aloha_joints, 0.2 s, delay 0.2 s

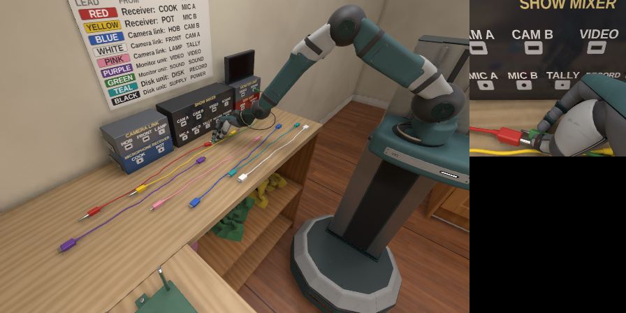R joints 69 52 96 -21 55, 344 -630 20, 61 -22 -76, -33 -94 0, 0, tips 15 35 124, 16 55 125, 7 43 72. Torso joints 650. Base. Camera 880 -37 540, -59 -53 -62, -67 75 0
[1.199, 0.914, 1.678, -0.371, 0.957, 0.00, 0.015, 0.035, 0.124, 0.016, 0.055, 0.125, 0.007, 0.043, 0.072, 0.650, 0.000, 0.000, 0.000]

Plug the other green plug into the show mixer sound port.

[1.198, 0.962, 1.748, -0.642, 1.154, 0.00, 0.015, 0.037, 0.123, 0.017, 0.054, 0.124, 0.007, 0.043, 0.071, 0.650, 0.000, 0.000, 0.000]
